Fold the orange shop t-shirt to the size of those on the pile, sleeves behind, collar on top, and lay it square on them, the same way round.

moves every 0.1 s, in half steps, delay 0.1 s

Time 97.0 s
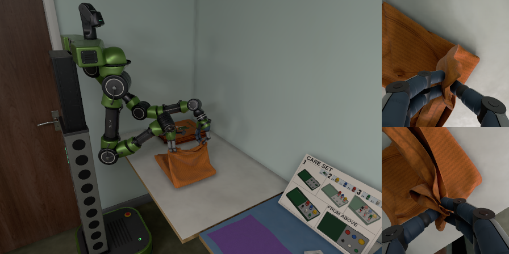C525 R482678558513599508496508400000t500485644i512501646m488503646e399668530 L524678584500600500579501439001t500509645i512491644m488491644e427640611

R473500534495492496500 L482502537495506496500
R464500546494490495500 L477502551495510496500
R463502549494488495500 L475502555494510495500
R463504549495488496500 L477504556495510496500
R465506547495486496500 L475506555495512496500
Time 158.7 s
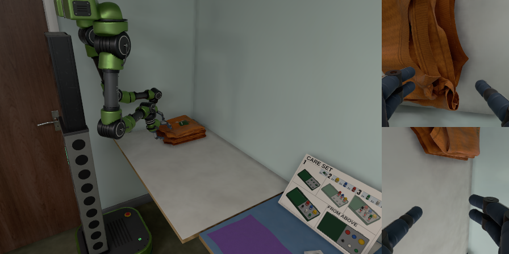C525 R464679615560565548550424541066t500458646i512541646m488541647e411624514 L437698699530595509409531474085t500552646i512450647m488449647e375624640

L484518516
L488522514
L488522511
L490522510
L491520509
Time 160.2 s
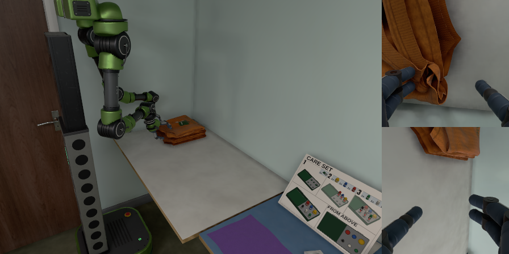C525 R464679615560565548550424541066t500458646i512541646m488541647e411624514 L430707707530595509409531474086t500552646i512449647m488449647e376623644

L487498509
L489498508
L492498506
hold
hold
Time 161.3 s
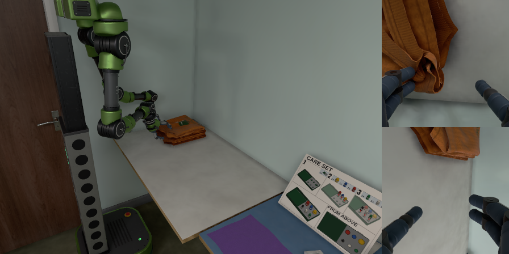C525 R464679615560565548550424541066t500458646i512541646m488541647e411624514 L428706710530595509409531474086t500552646i512449647m488449647e375623645

L489468495
L490466493
L490460490
L490460490
L493470490
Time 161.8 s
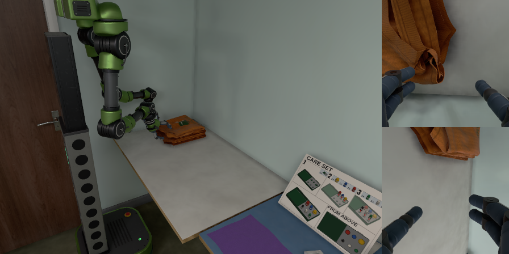C525 R464679615560565548550424541066t500458646i512541646m488541647e411624514 L426700709530595509409531474086t500552646i512449647m488449647e373624642

hold
hold
hold
hold
R503496493t500491500i500508500m500508500 L500488493500498497500t500509500i500491500m500491500
R506494488t500483500i500517500m500517500 L501478487502498496500t500517500i500483500m500483500
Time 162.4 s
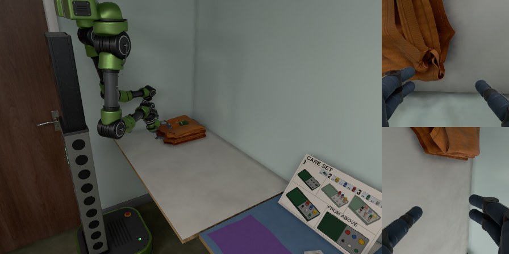C525 R464679615560565548550424541066t500458646i512541646m488541647e411624514 L425696708530595509409531474086t500552646i512449647m488449647e371624641

R510490480500502500500t500476500i500524500m500523500 L501466477503498490500t500522500i500482501m500482501
R511486475t500476500i500523500m500523500 L502456469503496488500m500487500
R515484469t500484500i500515500m500515500 L505446462506496484500i500491499m500491499
R517482468500502500500t500489499i500511499m500511499 L505442459506496484500i500495499
R520482466500504500500i500505500 L505440459507496483500
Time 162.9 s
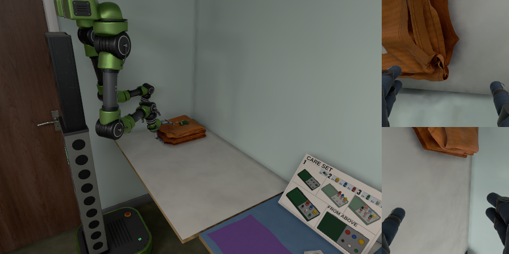C525 R466678612560565547551424540117t500432646i512567647m488566647e409624512 L426690705535593511411536472126t500574646i512430647m488430647e367625635

R520482466 L505438459507496483500
R520482466500504500500 L505438459507496483500
R517482466 L504438458506496481500
R518482467502504499500 L504438458506494481500
R517482466 L504438458506494481500
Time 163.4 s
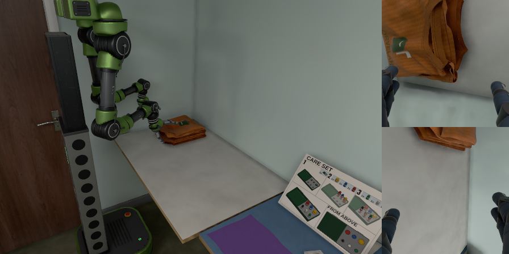C525 R470674605561565546552424539126t500425645i512574647m488573646e406623509 L427678696545588517417548472126t500575646i512426646m488426647e360626626

R517482466500504500500 L506438456507496483500
R518482467 L507438458507496483500
R518482467499504498500 L505438459504496482500
R518482467 L505440459504496482500
R517482468 L505442462506496484500
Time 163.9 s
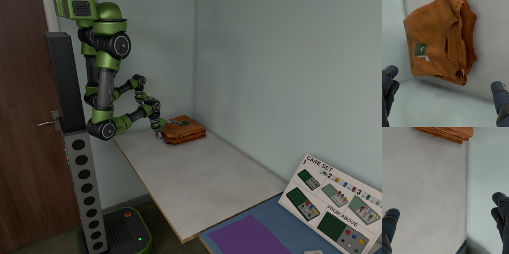C525 R475670597562565545553424538126t500425645i512574647m488573646e401622508 L429663687556579524426561472126t500575646i512426646m488426647e352626618

R516484471500502500500 L505446462506496484500
R514486475500502500500 L504454468505496486500
R510490480 L502464476503498488500
R506494488500502500500 L499478486
L500490493
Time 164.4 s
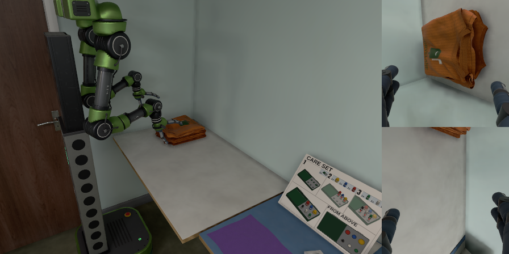C525 R478667592563565544553424537126t500425645i512574647m488573646e398621508 L430653680564572528434569472126t500575646i512426646m488426647e346625613

R500498497
hold
hold
hold
hold
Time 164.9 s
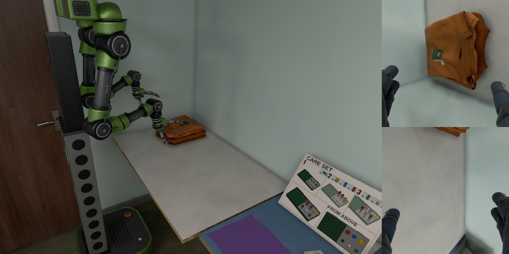C525 R479667591563565543553424537126t500425645i512574647m488573646e397621508 L430651679565571528435571472126t500575646i512426646m488426647e345624612

hold
hold
hold
hold
hold
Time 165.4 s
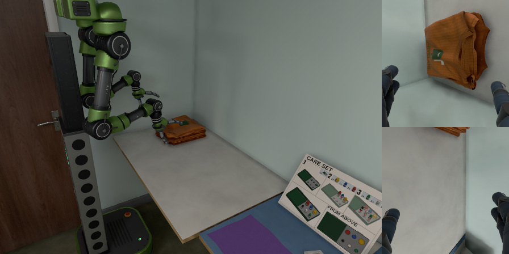C525 R478667591563565543553424537126t500425645i512574647m488573646e397621508 L430652679565571528435571472126t500575646i512426646m488426647e345624612

done
